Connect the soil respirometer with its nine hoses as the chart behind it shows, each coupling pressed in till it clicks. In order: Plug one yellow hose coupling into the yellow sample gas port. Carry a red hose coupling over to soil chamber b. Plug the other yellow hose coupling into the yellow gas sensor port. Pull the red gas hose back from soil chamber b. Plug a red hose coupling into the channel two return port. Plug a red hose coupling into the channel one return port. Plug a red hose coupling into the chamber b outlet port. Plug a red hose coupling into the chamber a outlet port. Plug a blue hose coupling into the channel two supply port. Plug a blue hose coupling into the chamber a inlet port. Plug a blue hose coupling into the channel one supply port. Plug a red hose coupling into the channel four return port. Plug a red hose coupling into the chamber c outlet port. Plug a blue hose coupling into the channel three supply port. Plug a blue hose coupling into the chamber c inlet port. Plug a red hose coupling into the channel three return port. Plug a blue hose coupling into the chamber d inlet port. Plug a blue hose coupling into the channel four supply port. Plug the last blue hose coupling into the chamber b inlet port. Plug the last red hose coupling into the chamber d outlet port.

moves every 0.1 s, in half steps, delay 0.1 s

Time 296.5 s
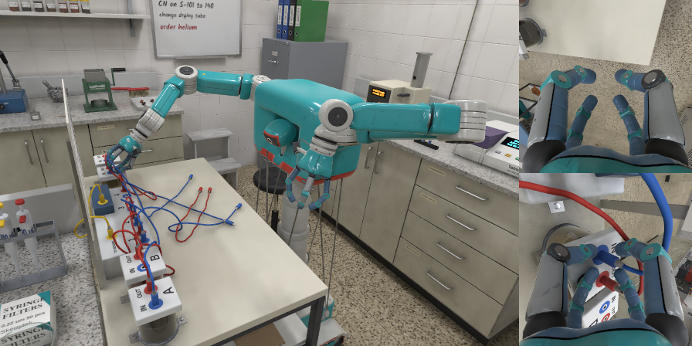C526 R373633522439572465421453540033t500478622i526500623m500525623r479500622e426570604 L529603420474595485524521595034t500524623i523500623m500476623r477500623e616553431

R502500502m500499500
R502496502r495500502
R508490503t500496502r495500502
R515480508i501500501
R522466513t500501500r499500500e502472518
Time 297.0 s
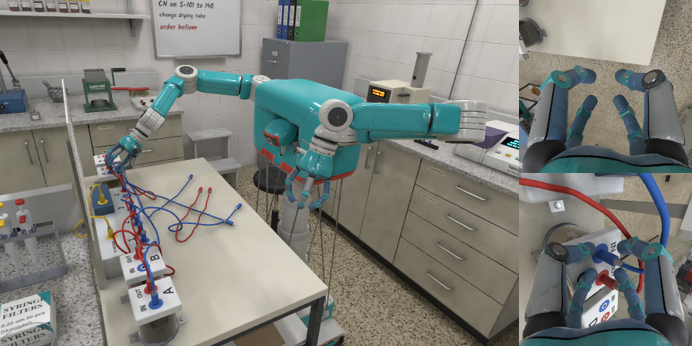C526 R374632522440572466421453540036t500474624i527500624m500524623r475500624e426568606 L529603420474595485524521595034t500524623i523500623m500476623r477500623e616553431

R530458518i499500500r502500499
R535454520i498500499
R535456520i497500499
R535456522
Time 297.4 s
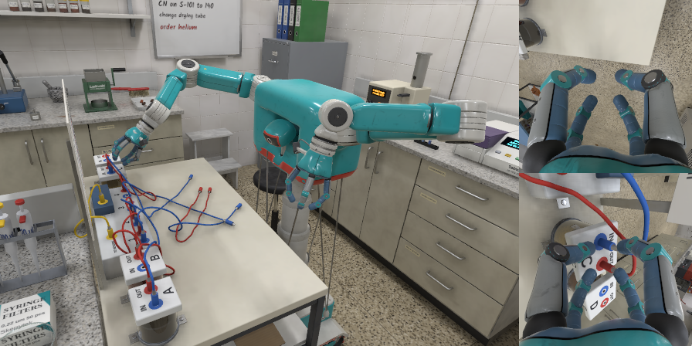C526 R380624525439572465421453540035t500476624i526500624m500524623r476500623e427562612 L529603420474595485524521595034t500524623i523500623m500476623r477500623e616553431

R535456522
R537460520504500500500
R540464517510498499500e509466511
R544472515520492496500e512460499
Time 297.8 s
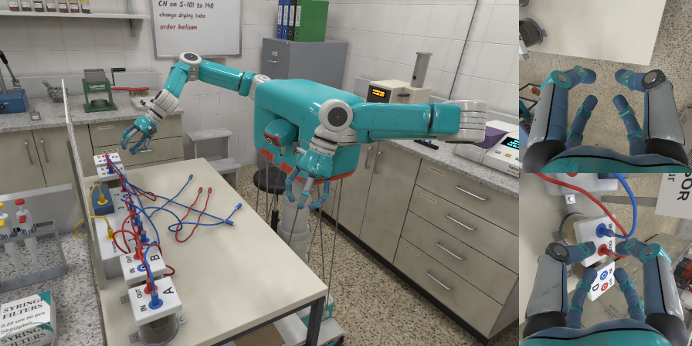C526 R388615530440572466421452539035t500476623i524500623m500524623r476500623e429555616 L529603420474595485524521595034t500524623i523500623m500476623r477500623e616553431

R548478512529488492500
R552488510541486491500
R553496506547482488500
R555506501549478486500
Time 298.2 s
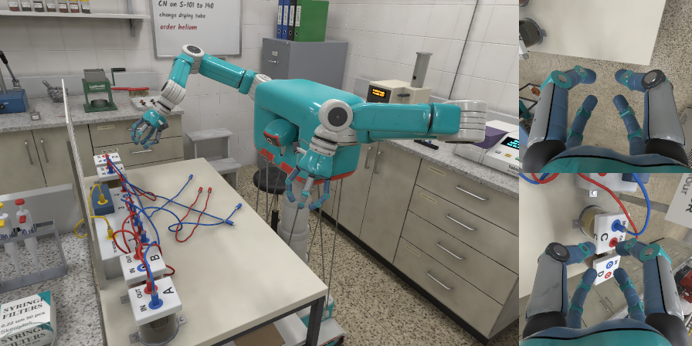C526 R399612532447582480415450519035t500476623i524500623m500524623r476500623e431548611 L529603421474595485524521595034t500524623i523500623m500476623r477500623e616553431

R554512499548478484500
R552516498548478482500
R552520496548476478500
R552524496545476476500
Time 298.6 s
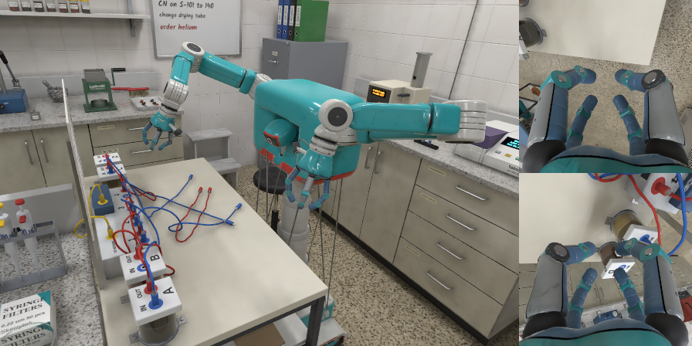C526 R410616532461592504409461488035t500476623i524500623m500524623r476500623e432548598 L529603420474595485524521595034t500524623i523500623m500476623r477500623e616553431

R550526496543476477500
R550526496543476475500
R548528496543476473500
R546532496541476471500e516532436
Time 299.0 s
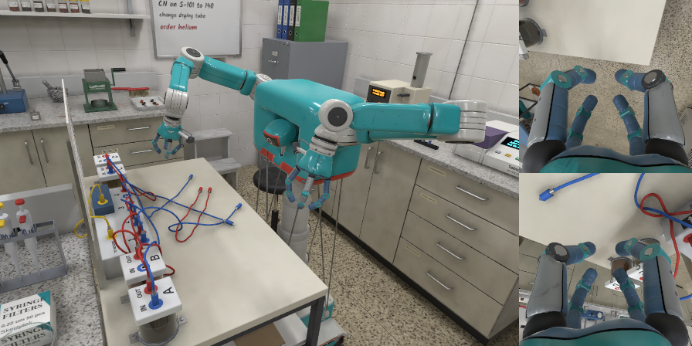C526 R421622531476593528408488462035t500476623i524500623m500524623r476500623e434553584 L529603420474595485524521595034t500524623i523500623m500476623r477500623e616553431

R546534496539478469500e518538435
R544534495538478467500e520548437
R542538497536478465500e521554441
R540540497530482468500e522552449
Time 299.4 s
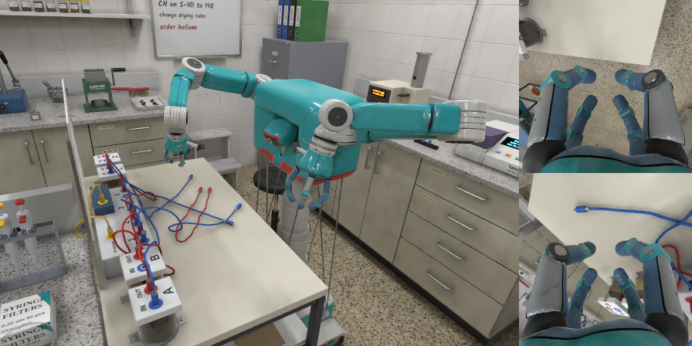C526 R431630531491585551417523448035t500476623i524500623m500524623r476500623e438562570 L529603420474595485524521595034t500524623i523500623m500476623r477500623e616553431

R538540497525486475500e525544455
R538542499516490484500e524528463
R536542500509494491500
R528532499503498496500
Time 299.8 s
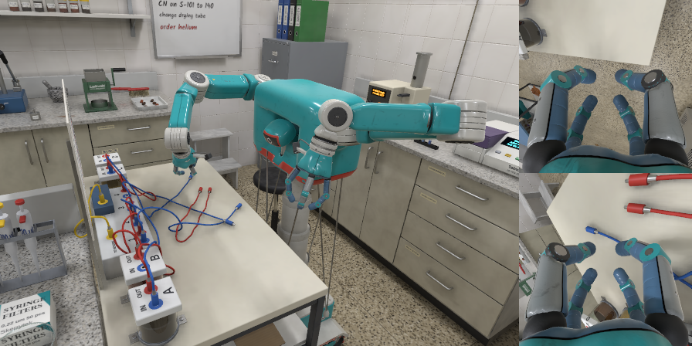C526 R439639530500577564428544446035t500476623i524500623m500524623r476500623e443570562 L529603420474595485524521595034t500524623i523500623m500476623r477500623e616553431

R520524500
R510510501
hold
hold
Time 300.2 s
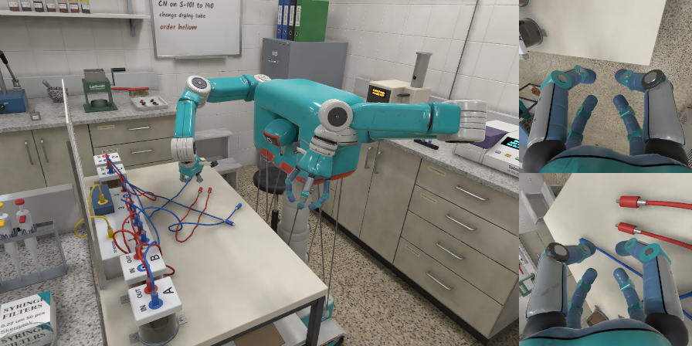C526 R443643530501576565429546447035t500476623i524500623m500524623r476500623e443572561 L529603420474595485524521595034t500524623i523500623m500476623r477500623e616553431

hold
hold
R507510505500502500500
R511524511500504500500
R516540514500506500500
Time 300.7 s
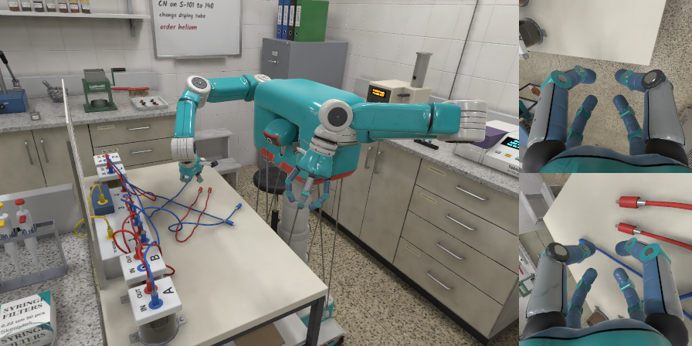C526 R444645531501576565429546447035t500476623i524500623m500524623r476500623e443574561 L529603420474595485524521595034t500524623i523500623m500476623r477500623e616553431

R518550516498506500500
R516552516498506500500
R510546513e500524500
R507536507
